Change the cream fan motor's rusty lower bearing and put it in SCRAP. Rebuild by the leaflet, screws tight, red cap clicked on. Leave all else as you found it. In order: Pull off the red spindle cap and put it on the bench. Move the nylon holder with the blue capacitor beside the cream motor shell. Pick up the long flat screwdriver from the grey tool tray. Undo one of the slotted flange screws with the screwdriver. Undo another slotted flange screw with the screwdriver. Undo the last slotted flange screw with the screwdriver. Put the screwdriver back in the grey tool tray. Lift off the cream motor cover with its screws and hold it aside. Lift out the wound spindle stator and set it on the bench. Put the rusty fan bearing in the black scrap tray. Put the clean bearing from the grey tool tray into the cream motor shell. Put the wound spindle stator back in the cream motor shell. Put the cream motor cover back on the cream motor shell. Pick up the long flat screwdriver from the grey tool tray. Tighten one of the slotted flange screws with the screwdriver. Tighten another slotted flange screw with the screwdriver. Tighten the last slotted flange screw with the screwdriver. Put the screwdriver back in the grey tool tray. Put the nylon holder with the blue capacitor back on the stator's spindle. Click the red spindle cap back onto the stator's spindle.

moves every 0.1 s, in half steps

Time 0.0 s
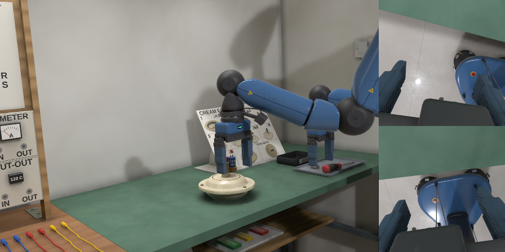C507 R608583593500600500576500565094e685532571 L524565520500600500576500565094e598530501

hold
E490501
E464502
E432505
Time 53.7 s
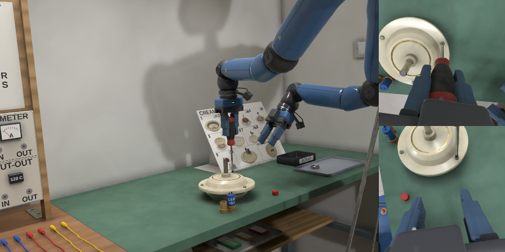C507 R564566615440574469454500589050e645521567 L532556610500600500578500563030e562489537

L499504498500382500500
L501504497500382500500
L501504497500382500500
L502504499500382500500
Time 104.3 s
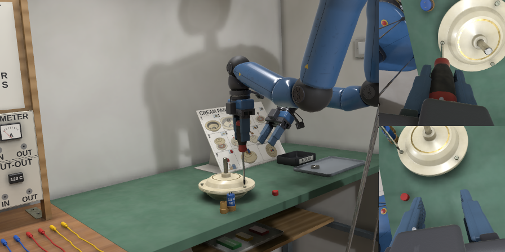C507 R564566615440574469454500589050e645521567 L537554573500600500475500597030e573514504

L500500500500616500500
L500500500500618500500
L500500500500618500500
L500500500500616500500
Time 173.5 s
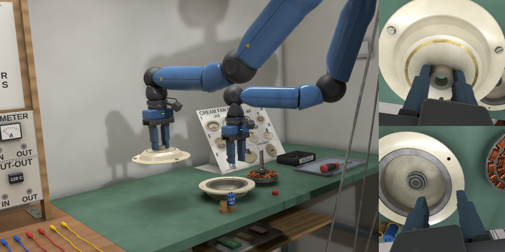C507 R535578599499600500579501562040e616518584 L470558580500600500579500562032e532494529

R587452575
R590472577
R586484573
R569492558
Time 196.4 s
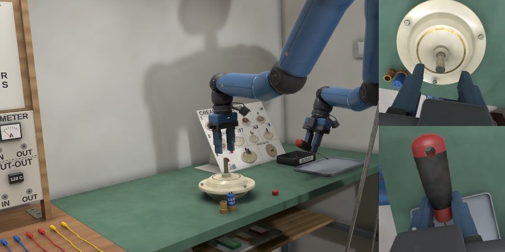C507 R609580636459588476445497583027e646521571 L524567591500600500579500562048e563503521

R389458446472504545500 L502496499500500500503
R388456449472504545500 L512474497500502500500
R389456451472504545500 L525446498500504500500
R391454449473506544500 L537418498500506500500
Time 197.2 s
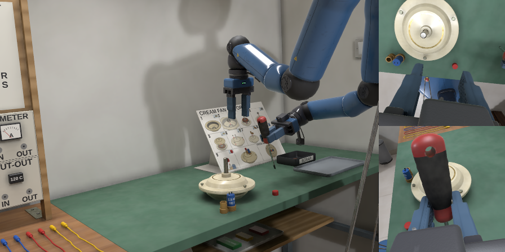C507 R561561614416530455452498588027e644521571 L539535591495599511583498555051e570508517

R404456460475504538500 L551418545519512507500
R428468470481504529500 L543464565500514500500
R451478479487504520500 L531508577478514493500
R472488490492502513500 L519536562473510491500
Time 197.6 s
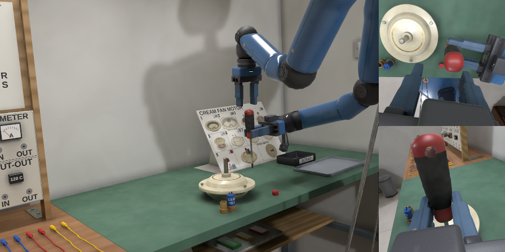C507 R547554607411507454454499589027e641520573 L547530605498600507588499547051e571501528

R489496498 L510550534481504493500
L505560511491502497500
L503564501
L501560494
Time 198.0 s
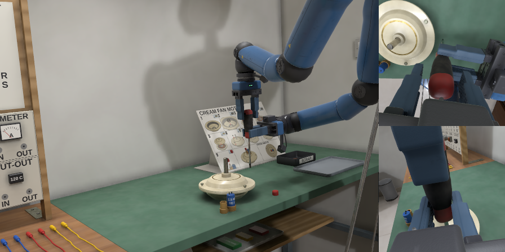C507 R546554607411506454454500589027e641520573 L548543608500600499589500545051e571496533

L499554496502500499460
L500536500502500499460
L499516503500500500460
hold
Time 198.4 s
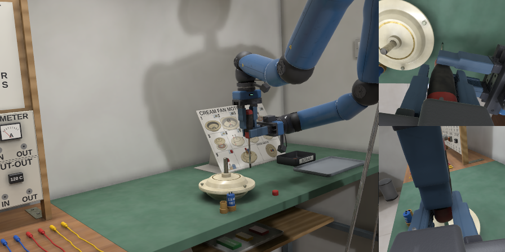C507 R546555607411506454454500589028e641520573 L548550608500600500589500545031e571497532

L500498500500500500465
hold
hold
hold
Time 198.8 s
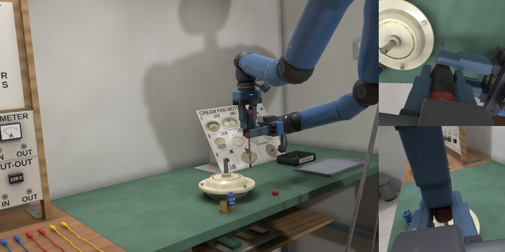C507 R546554607411506455455500589027e641520573 L548550608500600500589500546030e571497532

hold
hold
hold
hold
R502500499500498500522 L501498497
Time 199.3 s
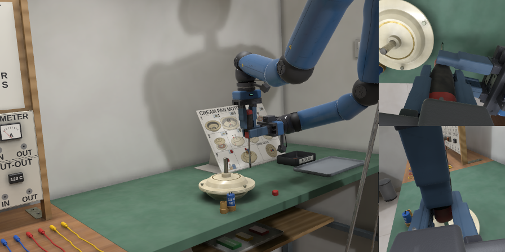C507 R546554607411506455455500589027e641520573 L548550608500600500589500546030e571497532

hold
hold
hold
R501498502498500501500
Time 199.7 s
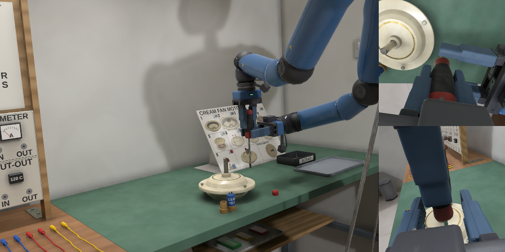C507 R546555607411506455454500589049e641520573 L548550608500600500589500545030e571498532

R514498507
R535500518
R555506526506500491500
R566512531512498478500
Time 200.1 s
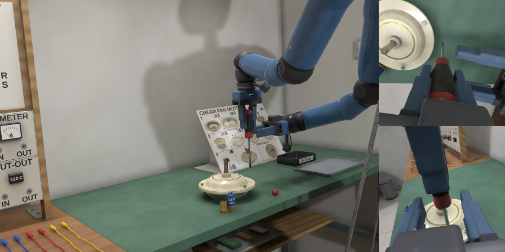C507 R551555610411507455455500589049e642520573 L548550608500600500589500545030e571498532

R553522523520498461500
R530532509527500446500
R516536502530500440500
R512534504530500440500
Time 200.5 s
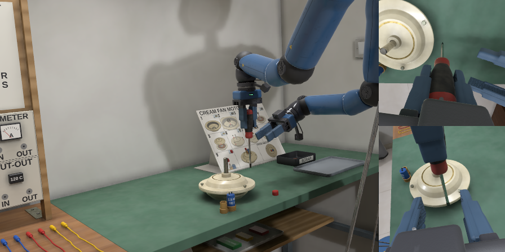C507 R562562614422548460454500589049e645521568 L548550608500600500589500545030e571498532

R513526506527500449500
R510518505521500463500
R507512503512500478500
hold
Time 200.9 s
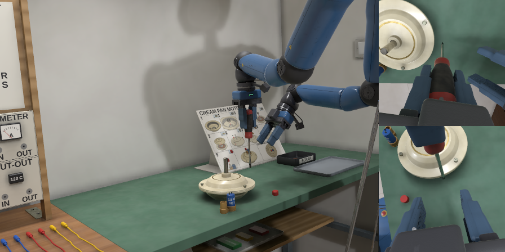C507 R564566615440574469454500589049e645521568 L548550608500600500589500545030e571498532

hold
hold
hold
hold
L494498502500476500500
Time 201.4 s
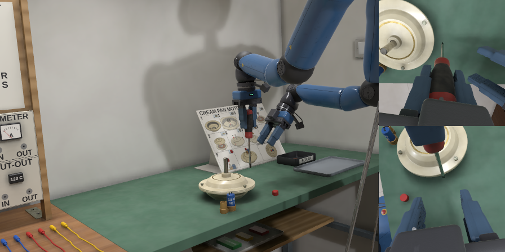C507 R564566615440574469454500589049e645521568 L548550608500600500589500545030e571498532

L489500502500448500500
L482500502500424500500
R499502498500500500470 L478500503500406500500
R484514487 L476500504500398500500
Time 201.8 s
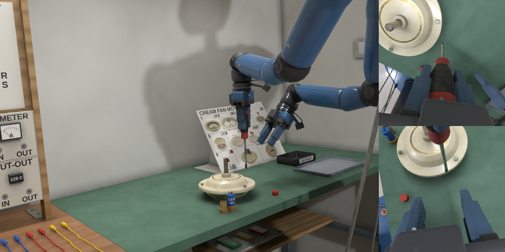C507 R563567615440574469454500589049e645521568 L544550609500600500544500590030e569496533

R463530472 L476502504500394500500
R443546456 L475502502500394500500
R429558446502502499500 L475500502501394502500
R428562444 L476500504501394502500
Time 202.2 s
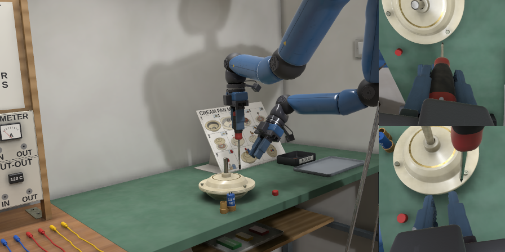C507 R552576606441574470454500589019e643521568 L539550609500600500475500597030e567494534

R436562449500502500500 L476502504500394500500
R459558467 L476502504500398500500
R484552487 L479500504500406500500
R496538498 L487500502500428500500
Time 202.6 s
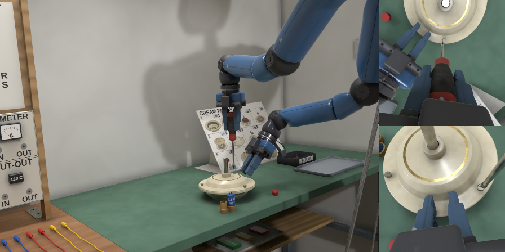C507 R542589599440575470455500589019e638520571 L534551610500600500415500553030e564491536

R499524498 L491502501500454500500
R502512499 L496506501500478500500
L500508500500492500500
L500512500
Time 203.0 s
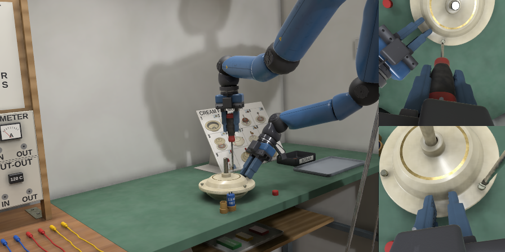C507 R542592599440574470455500589019e637520571 L533553610500600500405500532030e563490536

L498512501
hold
hold
hold
L498502501
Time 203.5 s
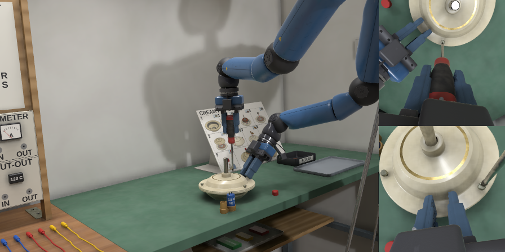C507 R542592599440574470455500589019e637520571 L533554610500600500405500532030e563490536

L497504502
L498508501
L500512500500502500500
L500510500500508500500
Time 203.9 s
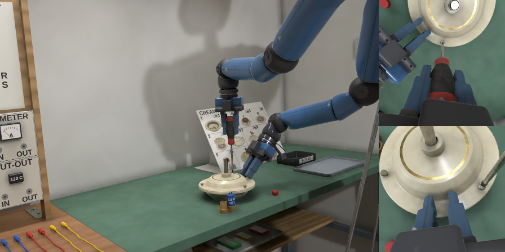C507 R542592599440574470455500589019e637520571 L533555610500600500406500533030e563489537

L500510500500514500500
hold
hold
L500500500500494500500
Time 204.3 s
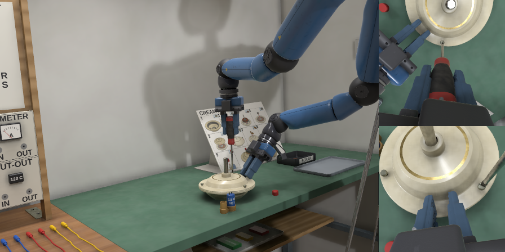C507 R542592599440574470455500590019e637520571 L533555610500600500408500539030e562489537

L500492500500486500500
hold
L498498501
hold
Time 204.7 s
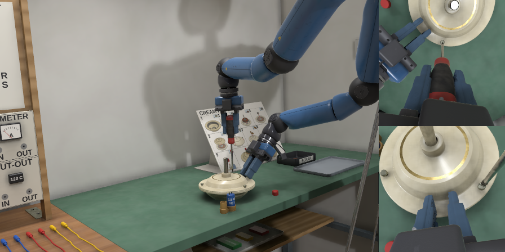C507 R542592599440574470455500589019e637520571 L533554610500600500406500533030e563490537

hold
hold
L500500500500506500500
L502502499500512500500
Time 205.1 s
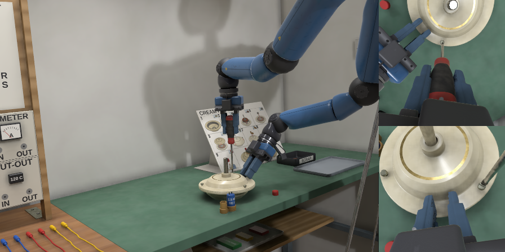C507 R542592599440574470455500589019e637520571 L533554610500600500407500536030e563490537

L503508501500500500500
L501512502500488500500
L498508501500498500500
L498506501502514499500
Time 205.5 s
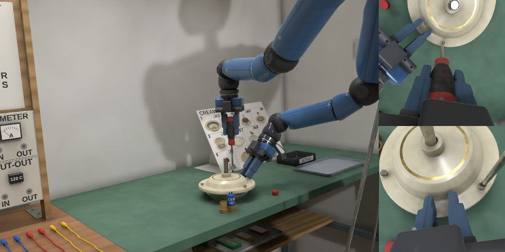C507 R542592599440574470455500590019e637520571 L533555610500600500406500534030e563489537

L498506501502520499500
L500506500501518502500
L500506500501510502500
hold
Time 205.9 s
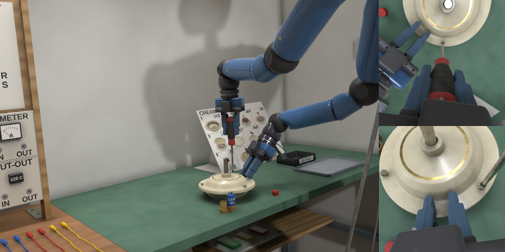C507 R542592599440574470455500590019e637520571 L533555610500600500411500545030e563490537

L498506501500502500500
hold
hold
L498506501502546499500
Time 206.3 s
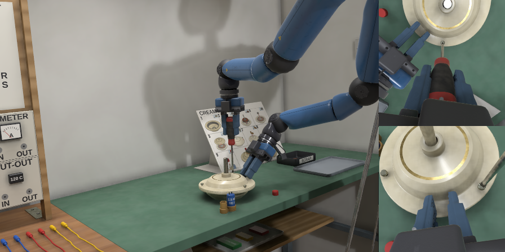C507 R542592599440574470455500590019e637520571 L533555610500600500413500549030e563490537

L498506501502592499500
L500506500501608502500
L500506500501610502500
L497506499502612499500
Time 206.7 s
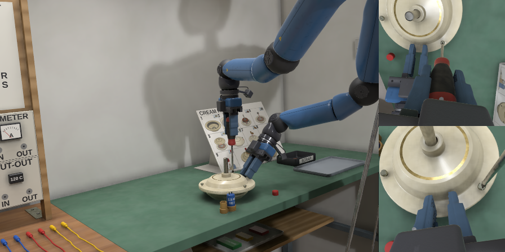C507 R542592599440574470455500590019e637520571 L533555610500600500476500597030e563490537

L497506499502610499500
L498506501500610500500
L498506501501610502500
L498506501500612500500
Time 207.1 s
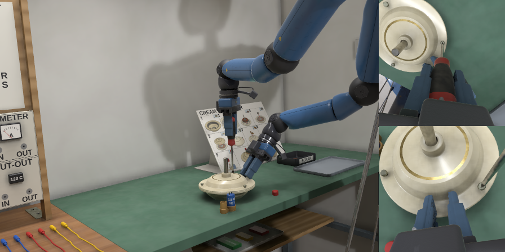C507 R542592599440574470455500590019e637520571 L533555610500600500555500583030e563490537

L497506502500612500500
L497506502500610500500
L498506501502610499500
L498506501503610501500
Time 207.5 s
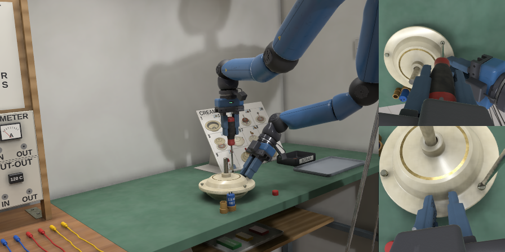C507 R542592599440574470455500590019e637520571 L532555610500600499597500525030e562489537

L498506501503610501500
L499506503501612502500
L498506504500612500500
L498506504500610500500
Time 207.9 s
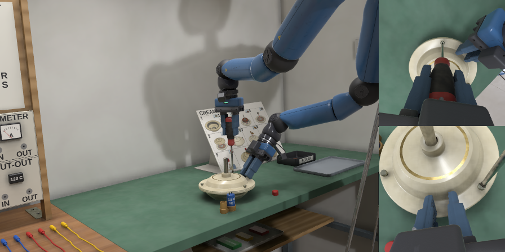C507 R542592599440574470455500590019e637520571 L532556610500600499577499437030e562489537

L498506501502610499500
L498506501503610501500
L499506503503612501500
L499506503501612502500
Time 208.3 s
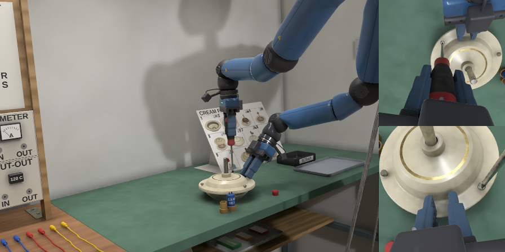C507 R542592599440574470455500590019e637520571 L532556610500600500505500400030e562489537

L499506503501610502500
L499504503502610499500
L498500501502600499500
L500492500503548501500
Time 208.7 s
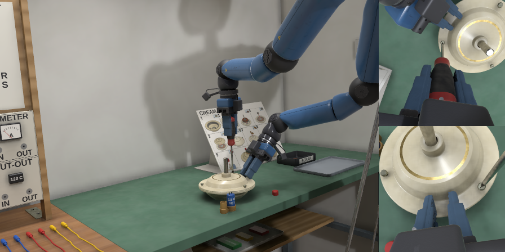C507 R542592599440574470455500589019e637520571 L532556610500600500440500420030e562489537

L500486500501486502500
L501488502500432500500
L498496501499398498500
L498500501500386500500
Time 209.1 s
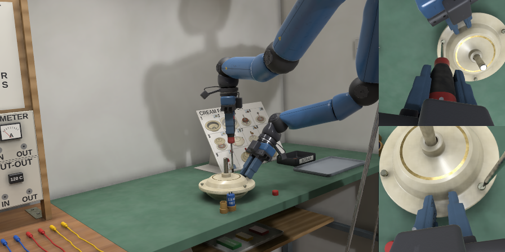C507 R542592599440574470455500589019e637520571 L532554610500600500477500403030e563490537

L498500501500384500500
L499500498500382500500
L499500498500382500500
L499502498500384500500
